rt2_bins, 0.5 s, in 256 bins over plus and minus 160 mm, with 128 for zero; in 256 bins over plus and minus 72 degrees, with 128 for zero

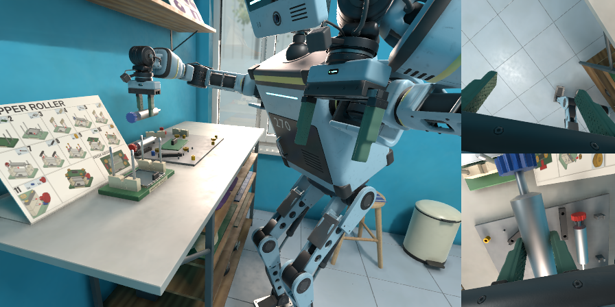R 554 -342 203, 0 0 -100, 79 -62 0, 33. L 351 394 267, 19 8 -98, 1 -100 -8, 110. Base. Camera 643 670 370, -39 -86 -32, -91 40 4

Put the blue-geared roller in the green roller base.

0 156 216 130 128 128 128 201 128 128 128 128 128 128 0 128 128 128
